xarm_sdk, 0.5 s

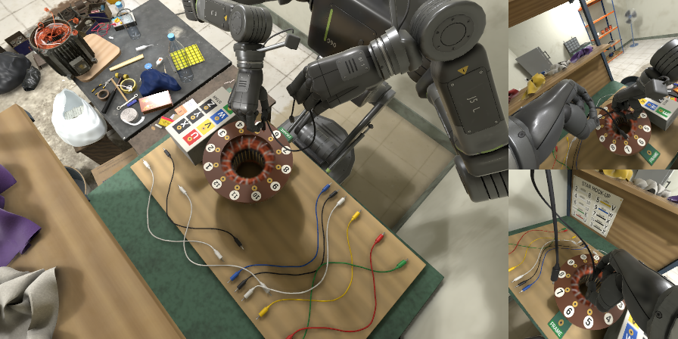R 454 41 270, -8 36 -93, 94 34 5, 1, tips 18 34 107, 19 55 109, 6 45 62, -10 42 56, -22 42 51. L 427 120 431, 16 -34 -93, -90 33 -28, 0, tips 18 -42 106, 19 -51 107, 7 -45 63, -10 -43 56, -22 -42 51. Base. Camera 688 290 832, -23 -29 -93, -74 67 -2
right.set_servo_cartesian([453.5, 41.1, 270.1, 176.9, -21.4, 111.3])
right.set_gripper_position(11)
right.move_thumb(17.8, 34.0, 107.2)
right.move_index(18.5, 55.2, 108.7)
right.move_middle(6.4, 45.4, 62.4)
right.move_ring(-10.1, 42.3, 56.0)
right.move_little(-22.0, 41.8, 50.7)
left.set_servo_cartesian([426.7, 120.2, 431.1, -163.4, -14.5, -114.4])
left.set_gripper_position(0)
left.move_thumb(18.2, -41.7, 105.8)
left.move_index(19.5, -50.7, 107.0)
left.move_middle(6.6, -44.8, 62.9)
left.move_ring(-10.0, -42.9, 56.0)
left.move_little(-21.8, -41.9, 51.1)
base.move(0.0, 0.0, 0.0)

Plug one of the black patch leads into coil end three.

right.set_servo_cartesian([511.3, -44.6, 245.0, 180.0, -18.4, 107.5])
right.set_gripper_position(0)
right.move_thumb(19.8, 52.0, 95.8)
right.move_index(22.6, 38.5, 97.1)
right.move_middle(6.4, 44.6, 63.1)
right.move_ring(-10.6, 41.8, 56.7)
right.move_little(-21.6, 41.8, 50.6)
left.set_servo_cartesian([474.4, 84.1, 414.3, -166.9, -19.5, -100.6])
left.move_thumb(20.0, -56.2, 95.6)
left.move_index(22.4, -36.7, 96.7)
left.move_middle(6.6, -44.6, 62.6)
left.move_ring(-10.1, -43.1, 55.8)
left.move_little(-21.2, -41.2, 52.0)
